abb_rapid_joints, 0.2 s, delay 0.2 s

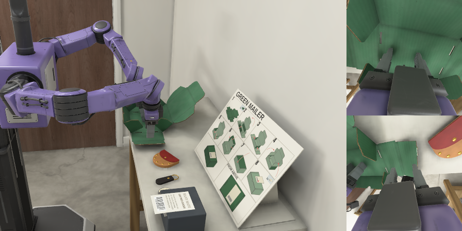R joints 111 51 68 100 -44 -87 69, 515 -187 951, 0 22 -97, 0 -97 -22, 44. L joints 110 22 63 99 -64 -77 96, 516 45 897, 21 0 -98, 0 -100 0, 61. Torso joints 714. Base. Camera 382 -1321 1606, 17 87 -46, 98 -17 6
T_ROB_R: MoveAbsJ [111.0,50.8,67.7,100.3,-43.5,-86.6,69.4], vmax, fine, tool0;
T_ROB_R: g_MoveTo 44.0;
T_ROB_L: MoveAbsJ [110.2,21.9,62.8,99.0,-64.4,-76.6,95.8], vmax, fine, tool0;
T_ROB_L: g_MoveTo 61.3;
Set_torso [714.1];
Set_base [0.0,0.0,0.0];

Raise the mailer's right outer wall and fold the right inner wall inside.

T_ROB_R: MoveAbsJ [101.0,62.0,72.7,98.2,-37.4,-77.6,49.7], vmax, fine, tool0;
T_ROB_L: MoveAbsJ [109.1,21.7,62.2,98.5,-65.3,-75.8,95.4], vmax, fine, tool0;
T_ROB_L: g_MoveTo 61.0;
Set_torso [713.2];
